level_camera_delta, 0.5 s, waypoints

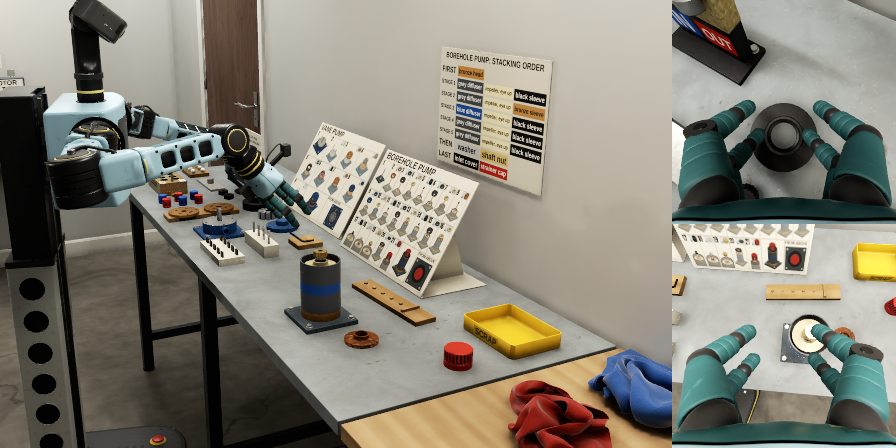R -94 467 1562, 55 77 34, 52 0 -85, 57, tips 19 -36 131, 19 36 131, -19 36 131, -19 -36 131. L -308 672 2611, 35 77 54, 84 0 -54, 59, tips 19 38 131, 19 -37 131, -19 -30 132, -19 29 133. Base. Camera 708, 0 30 95, 100 0 0

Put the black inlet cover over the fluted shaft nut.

R500500500500500500501t500500500i500501500m500501500r500500500 L505464478500506499501t500500500i500500500m500512498r500488498 B500500500
